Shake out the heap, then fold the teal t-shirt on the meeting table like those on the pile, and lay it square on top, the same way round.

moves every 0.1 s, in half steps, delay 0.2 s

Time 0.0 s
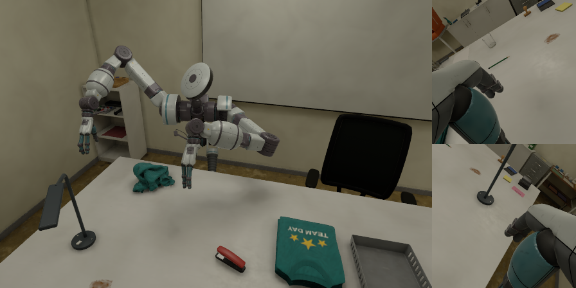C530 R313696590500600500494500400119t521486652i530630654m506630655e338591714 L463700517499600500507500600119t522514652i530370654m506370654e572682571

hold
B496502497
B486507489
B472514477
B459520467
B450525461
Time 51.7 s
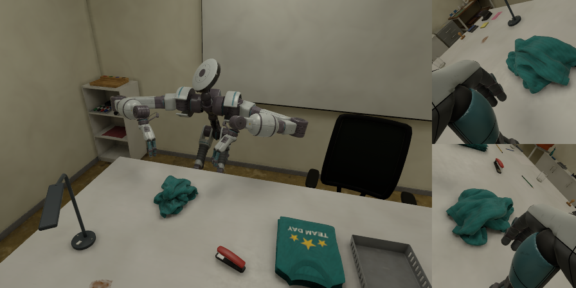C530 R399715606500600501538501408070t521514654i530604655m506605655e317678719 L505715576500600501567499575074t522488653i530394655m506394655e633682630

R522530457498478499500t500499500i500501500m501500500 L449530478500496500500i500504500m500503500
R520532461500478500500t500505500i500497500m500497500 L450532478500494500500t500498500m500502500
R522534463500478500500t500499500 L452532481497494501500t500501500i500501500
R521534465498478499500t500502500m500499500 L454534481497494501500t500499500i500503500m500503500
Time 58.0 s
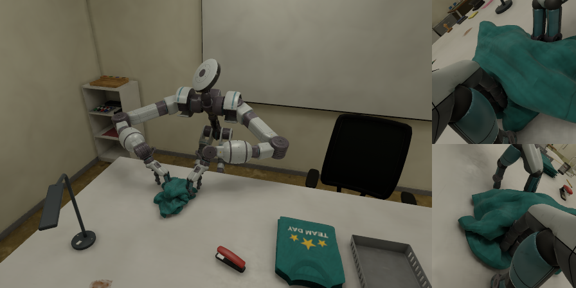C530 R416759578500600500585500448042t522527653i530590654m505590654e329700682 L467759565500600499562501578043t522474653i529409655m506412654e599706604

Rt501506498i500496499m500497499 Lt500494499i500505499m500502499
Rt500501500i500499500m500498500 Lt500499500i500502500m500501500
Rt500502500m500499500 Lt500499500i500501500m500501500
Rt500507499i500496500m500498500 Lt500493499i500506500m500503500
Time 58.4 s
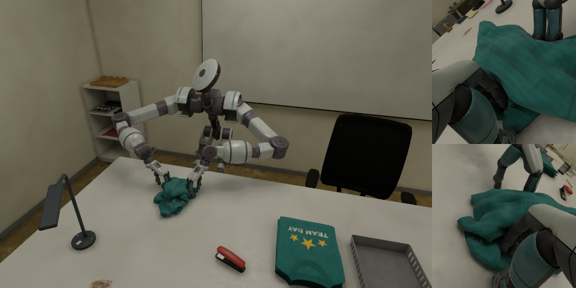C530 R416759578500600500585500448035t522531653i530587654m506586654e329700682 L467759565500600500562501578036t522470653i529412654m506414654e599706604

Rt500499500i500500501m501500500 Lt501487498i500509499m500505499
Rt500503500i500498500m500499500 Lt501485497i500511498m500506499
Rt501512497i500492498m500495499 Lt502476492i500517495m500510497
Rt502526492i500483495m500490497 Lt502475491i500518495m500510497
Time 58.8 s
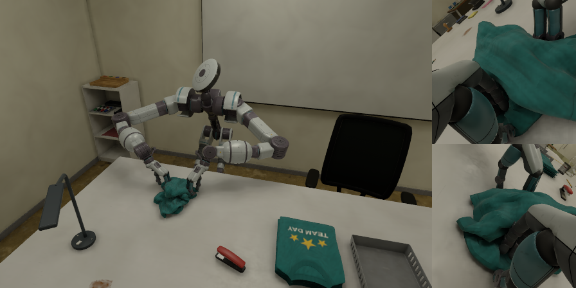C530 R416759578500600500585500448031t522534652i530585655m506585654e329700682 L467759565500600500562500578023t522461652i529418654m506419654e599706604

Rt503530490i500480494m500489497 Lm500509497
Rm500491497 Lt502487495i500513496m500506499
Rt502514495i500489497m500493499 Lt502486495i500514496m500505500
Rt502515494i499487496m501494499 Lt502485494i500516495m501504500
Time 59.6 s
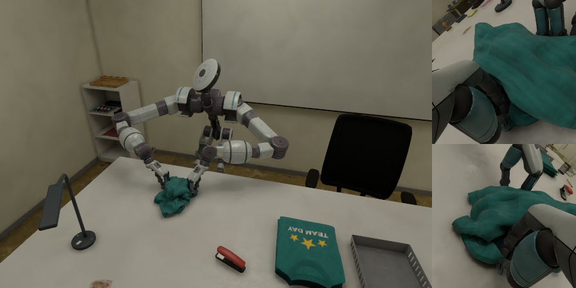C530 R416759578500600500585500448000t523553648i529573652m506573652e329700682 L467759565500600500562500579000t522445648i530427653m507435651e599706603

Rt502520491i500482493m501492497
Rt502521491i500481493m501492497 Lt503480491i500521492m500504499
Rm501491497
R499504497
Rt503522490i501480492 Lt503480491m500504498
Rt503523490m500492496
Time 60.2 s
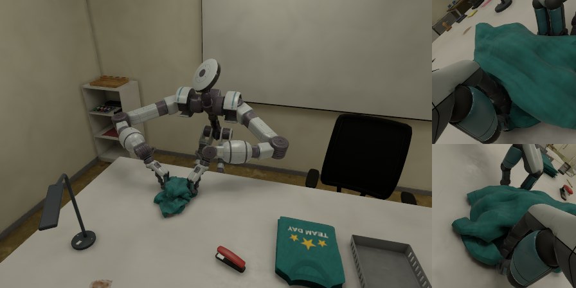C530 R416759578500600500586500448000t523553650i529573654m506570653e329700682 L467759565500600500562500579000t522445649i531428654m506437651e599706603

Ri500480492m500492496 Li497521491
Lt503479491
Ri498480492m500491496
Ri499479492
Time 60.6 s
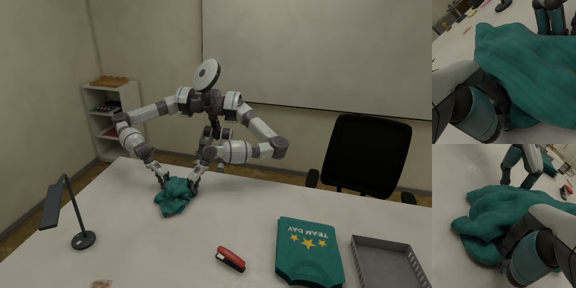C530 R416759578500600500585500448000t523553650i531573654m506569653e329700682 L467759565500600500562500578000t521444649i529428654m506438651e599706603

Li501522491m501504498
Rt502524489 Li501523491
hold
Rt502525489i498479491
Lt504478490m500505498
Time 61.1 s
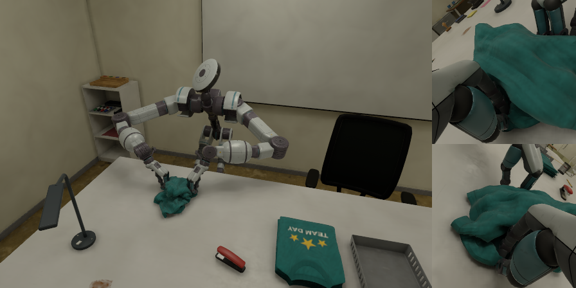C530 R416759578500600500586500448000t523552650i531572654m506568653e329700682 L467759565500600500562500578000t521444649i529428654m506437651e598706603

hold
Rm501492496
R501492498500504500500 L503502499
R500472500500510500500e494480504 L504484499501498498500e501484498
R500446500499518502500e491466507 L507456498i500523491e504472495
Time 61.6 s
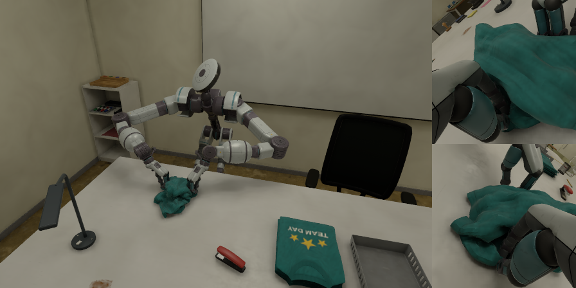C530 R416759578500600500585500448000t523553651i529572654m506568653e329700682 L467759565500600500562500578000t521444650i529428654m506438651e598706603

R499420502499526502500e488458511 L509426499500496500500e504464495
R499410504500530500500e489460513 L511412500500494500500m501505498e505462493
R499408504498532499500e489460513 L511410500497492501500t504477489i499523490e504460495
R497416503496532499500m500493497e490462516 L511416500497492501500e506464496
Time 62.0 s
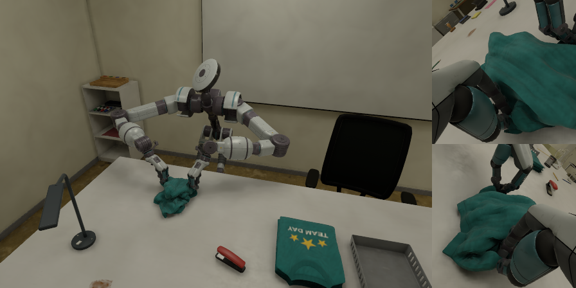C530 R416747578500600500577500436000t523553651i529572654m506567652e328694683 L469748564500600500560499580000t521444650i530429655m506438651e599702603

R497418503494534498500 L513420498495492502500m500506497e509466499
R497420503492534497500 L516422497494492504500e512466502
R496422505492534497500i500478491 L516422497492492504500
R492422506492534497500 L518422496492492504500
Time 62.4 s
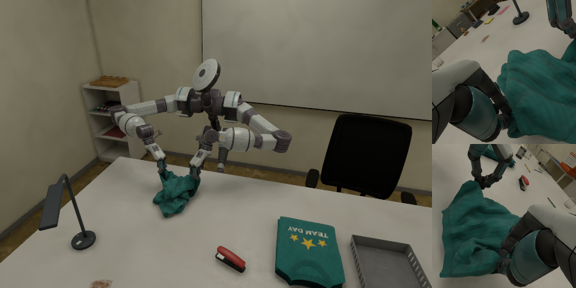C530 R416729579500600497559497420000t523553651i529572654m506566652e325686687 L471731564499600497556503583000t521444650i530429655m506438652e601694602

R492426506492532497500 L518426496494492504500
R492428504492532497500t502525489 L520428497495492502500
R492430504492534497500m501494497e498468506 L520430497493492502500e511468504
R492430506492534497500 L522432497492492504500e516468508
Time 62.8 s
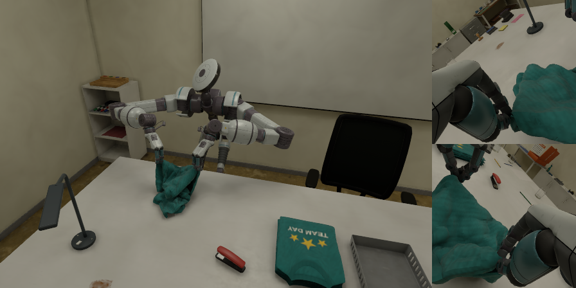C530 R414712580501600490536490407000t523553651i530572654m506566652e324680690 L476713563496600492550509586000t521444650i529429655m506439652e604687603

R489434507492534497500t502525488m501493497 L523434495492492504500e518470509
R489438507492534497500i499477491 L525436494494492504500
R487440506492534497500 L524438493494492504500
R490448505494530500500 L523448495495494502500
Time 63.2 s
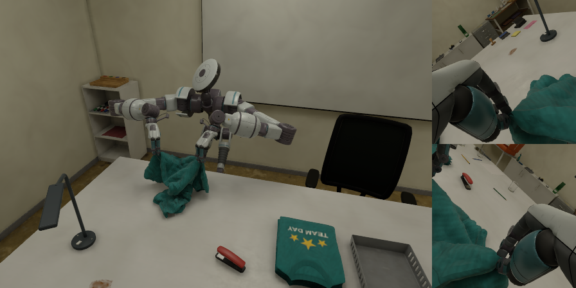C530 R412699580501599485514485402000t523554651i530572654m507566653e324675690 L480701562494599487545514588000t521444650i529429655m506439652e606682605

R492462506496524501500t502526488 L518460496495494502500
R495476502497516501500m500492496 L514476496
hold
L500498500
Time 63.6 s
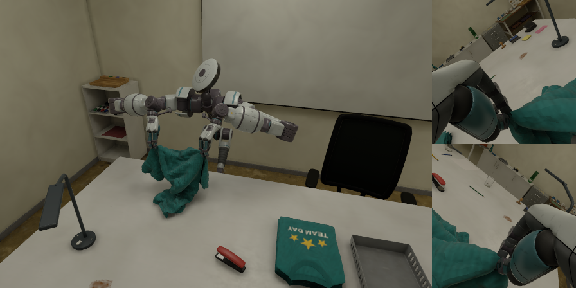C530 R410689581499598481494481402000t523553651i529572655m507566653e324671689 L484691561492598483541519589000t521444650i529429655m506439652e609678606

R498502499500500500500i500477490
L498500499498500499500
L500500500
hold
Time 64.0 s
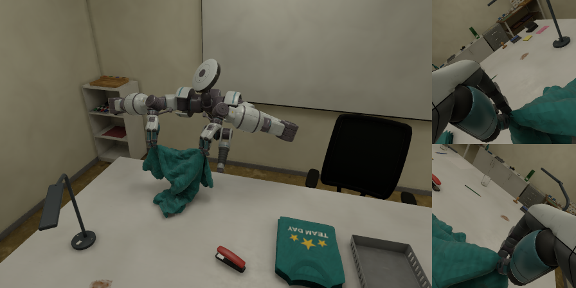C530 R409689581498598480493480402000t522553651i527572655m506565653e325670688 L484690561493598482541519589000t521444650i529429655m506439652e609678606

hold
hold
R501500503
hold
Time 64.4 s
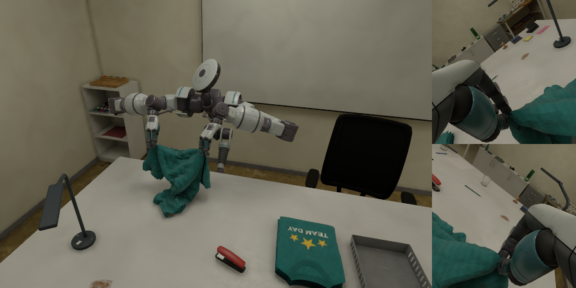C530 R409689581498598480493480402000t522553651i527572655m506565653e325670688 L484690561493598482541519589000t521444650i529429655m506439652e609678606

hold
hold
hold
hold
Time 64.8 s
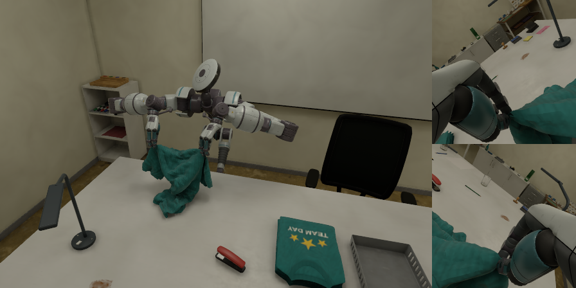C530 R410689582498598480493480402000t522553651i527572655m506565653e325670688 L484690561493598482541519589000t521444650i529429655m506439652e609678606

hold
hold
hold
hold
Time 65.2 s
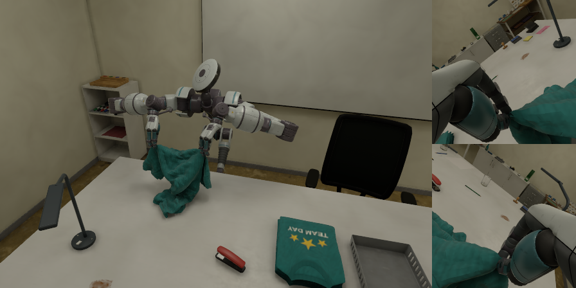C530 R410689582498598480493480402000t522553651i527572655m506565653e325670688 L484690561493598482541519589000t521444650i529429655m506439652e609678606

hold
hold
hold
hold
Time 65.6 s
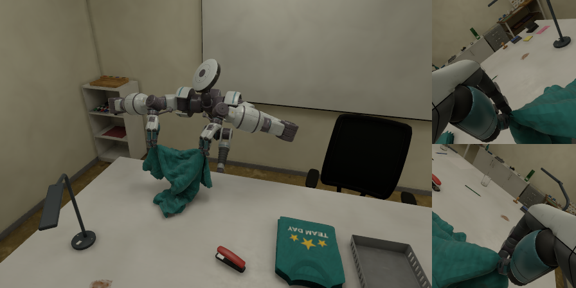C530 R410689582498598480493480402000t522553651i527572655m506565653e325670688 L484690561493598482541519589000t521444650i529429655m506439652e609678606

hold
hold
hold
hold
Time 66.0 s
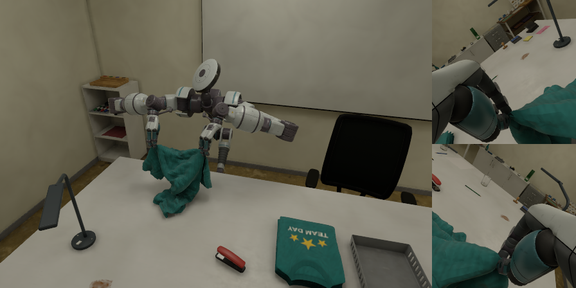C530 R410689582498598480493480402000t522553651i527572655m506565653e325670688 L484690561493598482541519589000t521444650i529429655m506439652e609678606

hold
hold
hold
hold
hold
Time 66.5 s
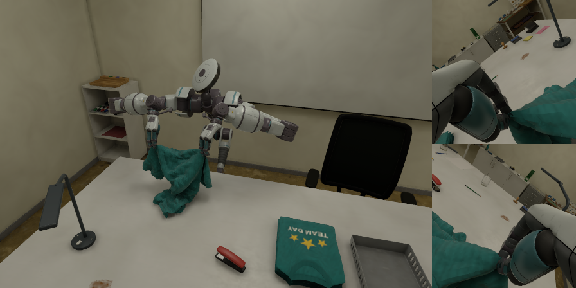C530 R410689582498598480493480402000t522553651i527572655m506565653e325670688 L484690561493598482541519589000t521444650i529429655m506439652e609678606

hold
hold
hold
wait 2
R500480500498500499500e502486501 L502480501499500502500
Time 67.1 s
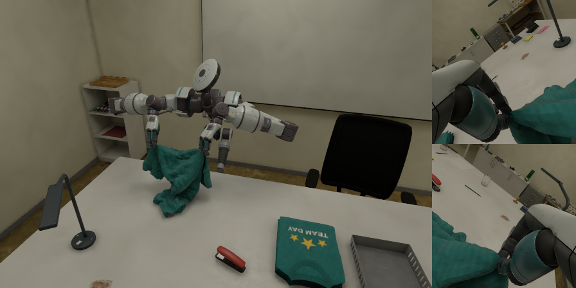C530 R410689582498598480493480402000t522553651i527572655m506565653e325670688 L484690561493598482541519589000t521444650i529429655m506439652e609678606

R498458499496500501500e501476503 L503458499497500503500
R495432502494500500500 L504430499495500502500
R493416502494502500500 L506414500493500502500e492462497
R491406501491502501500 L507404498492500504500e494462498
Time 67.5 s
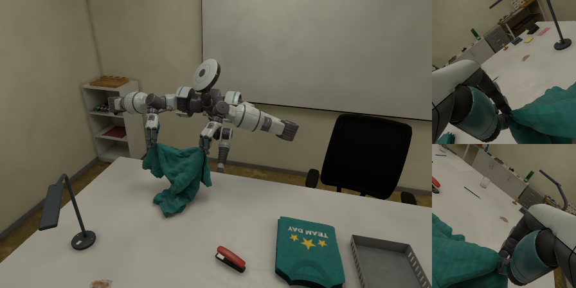C530 R409685581498598479493479403000t522553651i527572655m506565653e325668689 L485686560492598481540521589000t521444650i529429655m506439652e609676607

R493404502491502501500 L507402498492500506500e494464498
R495408502491502501500e506468496 L507408498492500504500e492462497
R494404500491500501500e508464496 L506402496490500503500
R493404502491500501500e507462498 L505402498490500503500
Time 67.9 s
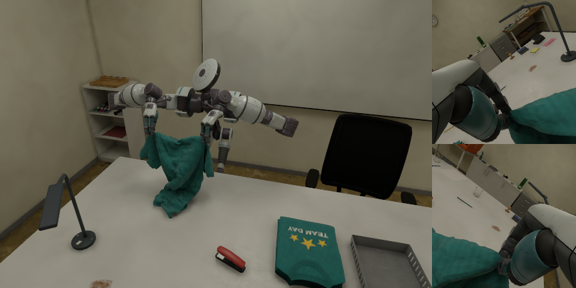C530 R408667582498596474492474404000t522553651i527572655m506565653e326662688 L486668560489597476540526588000t521444650i529429655m506439652e608669606

R493408502491502501500e509468493 L506410500492500504500
R494404500489502500500e510462495 L507404498492500506500
R494408500491502501500e510464495 L508406496492500506500
R493406502491502501500e511466493 L507406498490500503500
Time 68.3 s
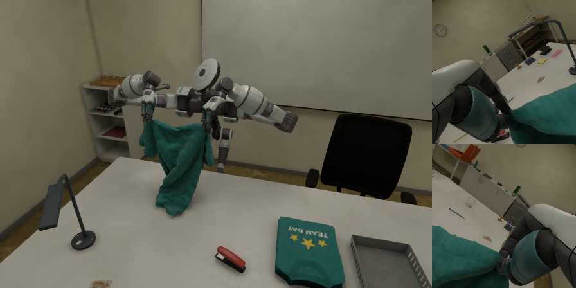C530 R406647581497595468492467406000t522553651i527572655m506565653e327654687 L487648559487595470539532586000t521444650i529429655m506439652e606661605

R495406502490500503500e513464492 L504404499490500503500
R493406502489500500500e513466492 L505404498490498505500
R493406502489502500500e515462493 L507406498492498506500
R493406502491502501500e515462493 L507406498492500504500
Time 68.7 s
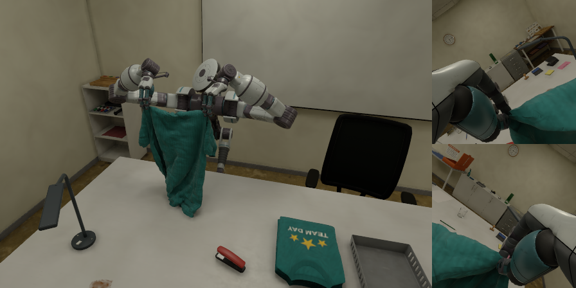C530 R405627581496592462491462408000t522553651i527572655m506565653e330647686 L488628558484592465538538584000t521444650i529429655m506439652e602653605

R493406502491502501500e518460491 L507406498492500504500
R493406502491502501500e518462491 L507404498490500505500
R495406502489502502500e521462488 L505406498490500505500
R493408502489502502500e523480470 L507406498490500503500
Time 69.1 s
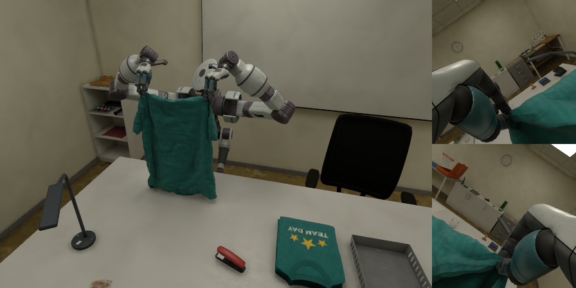C530 R403608581495590456490456411000t522553651i527572655m506565653e333639684 L489608557482590460537544582000t521444650i529429655m506439652e598644605

R494410500491500501500 L507408498490500503500
R494428498494500500500 L505424498492500504500
R497446501493502502500 L503448497495500502500
R497472501 L502472501
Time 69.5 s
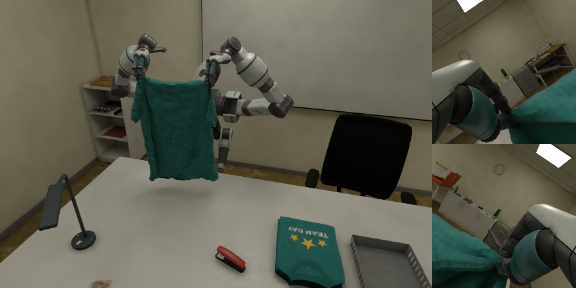C530 R402588581495587450490450414000t522553651i527572655m506565653e338633679 L491588557479587454536550579000t521444650i529429655m506439652e593635605

L502490501
hold
hold
hold
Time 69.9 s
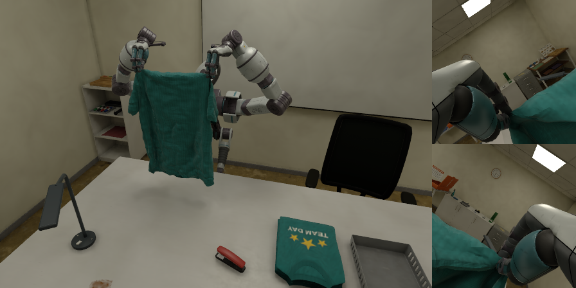C530 R402581581494585448490448415000t522553651i527572655m506565653e340630678 L491581557479585453535552578000t521444650i529429655m506439652e591632606

hold
hold
hold
hold
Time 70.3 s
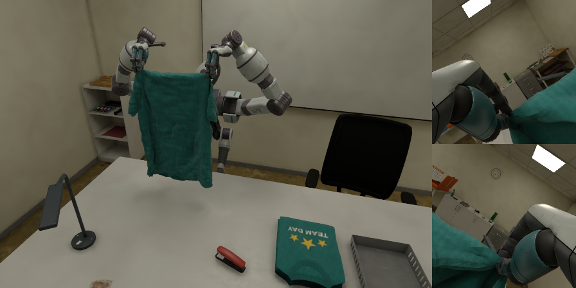C530 R402581581494585448490448415000t522553651i527572655m506565653e340630678 L491581556479585452535552578000t521444650i529429655m506439652e591632606

hold
hold
hold
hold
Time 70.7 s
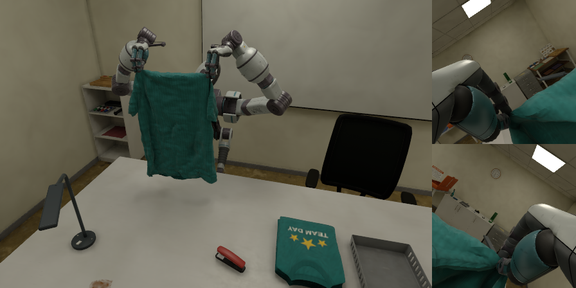C530 R402581581493585448490448416000t522553651i527572655m506565653e340630678 L491581556479585452535552578000t521444650i529429655m506439652e591632606

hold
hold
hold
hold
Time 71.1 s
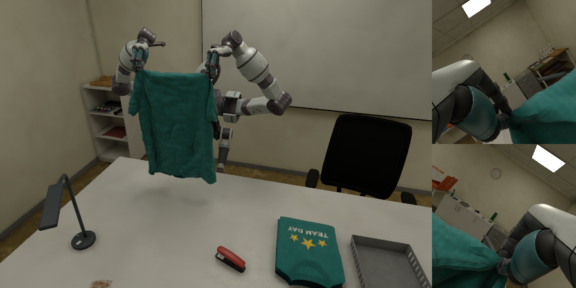C530 R402581581493585448490448416000t522553651i527572655m506565653e340630678 L491581556479585452535552578000t521444650i529429655m506439652e591632606

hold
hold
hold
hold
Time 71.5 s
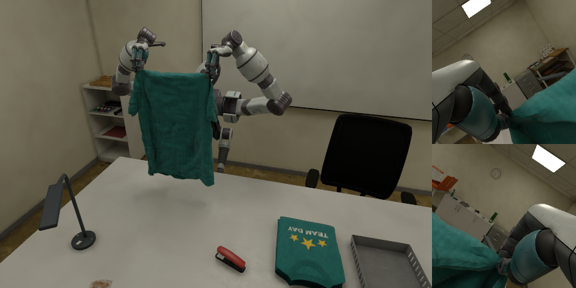C530 R402581581493585448490448416000t522553651i527572655m506565653e340630678 L491581556479585452535552578000t521444650i529429655m506439652e591632606

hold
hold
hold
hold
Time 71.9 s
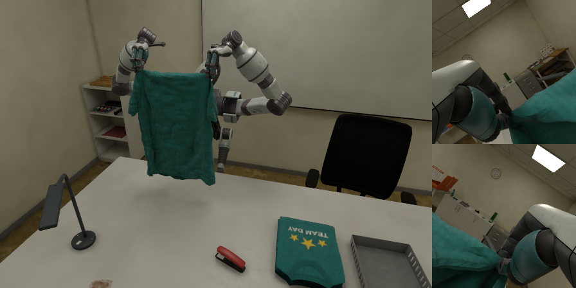C530 R402581581493585448490448416000t522553651i527572655m506565653e340630678 L491581556479585452535552578000t521444650i529429655m506439652e591632606

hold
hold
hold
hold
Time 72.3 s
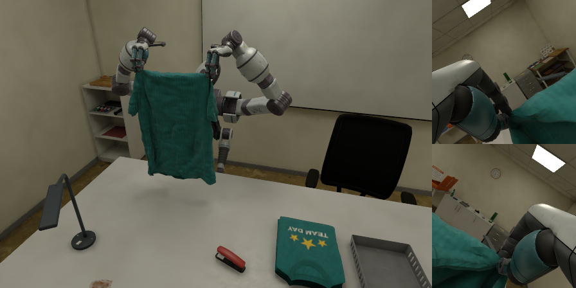C530 R402581581493585448490448416000t522553651i527572655m506565653e340630678 L491581556479585452535552578000t521444650i529429655m506439652e591632606

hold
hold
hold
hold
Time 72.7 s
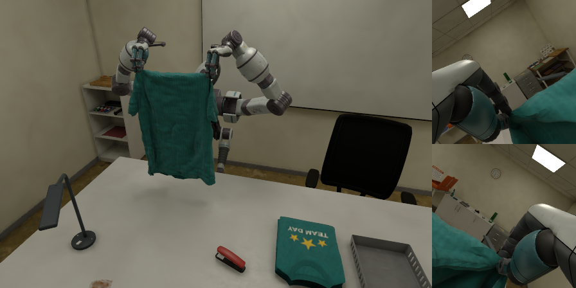C530 R402581581493585448490448416000t522553651i527572655m506565653e340630678 L491581556479585452535552578000t521444650i529429655m506439652e591632606

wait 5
R499498496 L499498496
R495494477 L498494476499500502500
R493492455498500499500 L498490453497500501500e491502495
R492490440496500499500 L499490438497500501500e489502494
R490490437496500501500 L500490434497500501500e489502494
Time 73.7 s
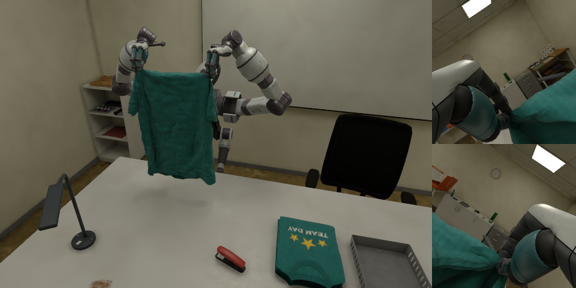C530 R401580579493585448490447416000t522553651i527572655m506565653e342629676 L491580554478585452535553578000t521444650i529429655m506439652e590632605

R489488441496500501500 L499488436495500502500
R488486443496500501500 L500488441
R488488443496500501500 L499488442495500502500
R490490445495500502500e516498480 L498488444
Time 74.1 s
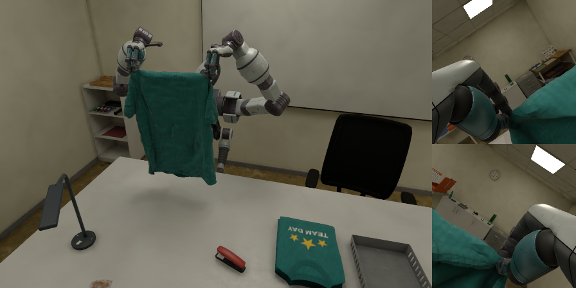C530 R399578567494584446490446416000t522553651i527572655m506565653e345629672 L490578541478584451535554577000t521444650i529429655m506439652e587632604

R494496464496500501500e507498492 L501494462
hold
hold
R500496506 L500496506
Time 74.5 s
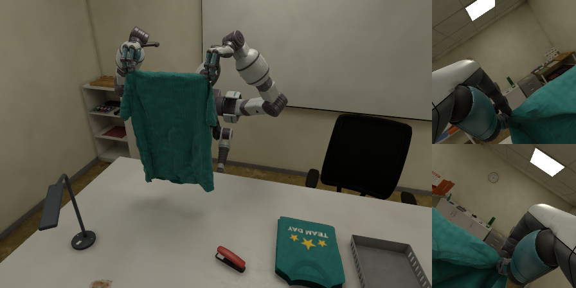C530 R397577556494583445490444417000t522553651i527572655m506565653e348628667 L490577530477583450534555576000t521444650i529429655m506439652e583632602

hold
hold
hold
L501500498
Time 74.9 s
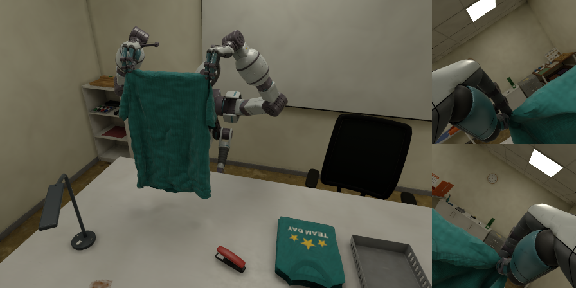C530 R397576557494583444490444418000t522553651i527572655m506565653e348628667 L490576531477583449534556575000t521444650i529429655m506439652e584633602

R500498500
hold
hold
hold
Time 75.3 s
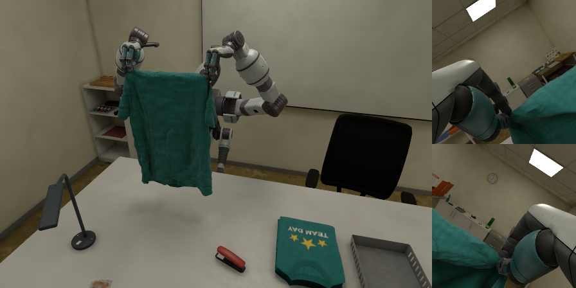C530 R397576556494583444490444418000t522553651i527572655m506565653e348628667 L490576530477583449534556576000t521444650i529429655m506439652e584633602

hold
hold
R493430483 L494432481e459452507
R489386471 L492386469e426422510
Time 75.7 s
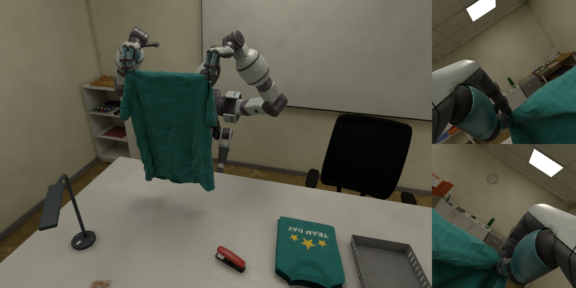C530 R397576556494583444490444418000t522553651i527572655m506565653e348628667 L490576531477583449534556576000t521444650i529429655m506439652e584633602

R499466491 L496464494e480476503
R505598521 L505598521497498501500e563572490
R503632522 L510634519e582592491
R502572507 L502574505500500500500
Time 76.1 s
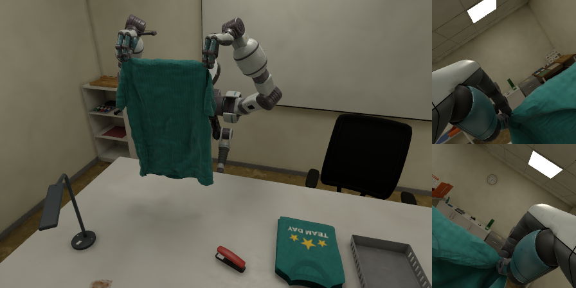C530 R397564553494583444490444418000t522553651i527572655m506565653e355620664 L489564528476583450535556576000t521444650i529429655m506439652e576624603

R498472493 L498472493
R495382483 L495382483
R495372485e571416474 L495370483e426412512
R501490504e503490503 L501490504e499490504
